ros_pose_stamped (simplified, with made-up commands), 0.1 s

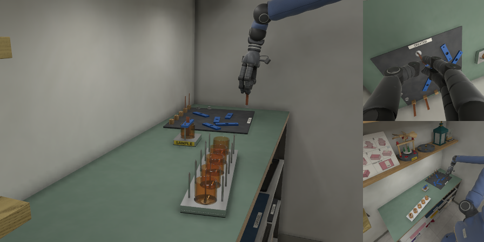R 49 -952 148, 24 8 -97, 87 42 25, 0, tips 0 -7 176, 15 5 178, -15 4 177. Base. Camera 1081 323 415, -46 -85 -25, -88 47 0
pose: {position: {x: 0.0491, y: -0.9520, z: 0.1480}, orientation: {x: 0.532, y: 0.837, z: 0.098, w: 0.083}}
gripper: {position: 0.0000}
thumb: {thumb_x: 0.0000, thumb_y: -0.0070, thumb_z: 0.1757}
index: {index_x: 0.0152, index_y: 0.0053, index_z: 0.1783}
middle: {middle_x: -0.0152, middle_y: 0.0044, middle_z: 0.1775}
base: {forward: 0.0000, left: 0.0000, turn_left: 0.000}

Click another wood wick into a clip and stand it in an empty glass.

pose: {position: {x: 0.0890, y: -0.9124, z: 0.1559}, orientation: {x: 0.490, y: 0.862, z: 0.102, w: 0.078}}
gripper: {position: 0.0004}
thumb: {thumb_x: 0.0000, thumb_y: -0.0064, thumb_z: 0.1749}
index: {index_x: 0.0152, index_y: 0.0025, index_z: 0.1769}
middle: {middle_x: -0.0152, middle_y: 0.0032, middle_z: 0.1772}
